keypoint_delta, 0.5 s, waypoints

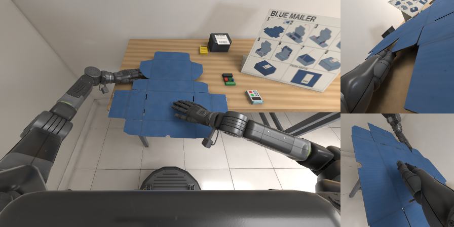R 83 511 275, -20 96 19, -69 -27 67, 30, tips 56 104 74, 27 144 97, 4 153 102, -17 144 98, -39 120 89. L -213 538 537, 37 91 20, -80 42 -43, 29, tips 56 -104 74, 27 -144 97, 4 -153 102, -17 -145 98, -39 -121 88. Base. Head 0 55. Camera 1354, 0 85 53, 100 0 0

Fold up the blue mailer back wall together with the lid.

R478532522499500506513502507t500500500i500500500m500499501r500501500l499503496 L492476495513495503506496496t500500500i500500499m500500500r500500500l499498497 B500500500 E496497
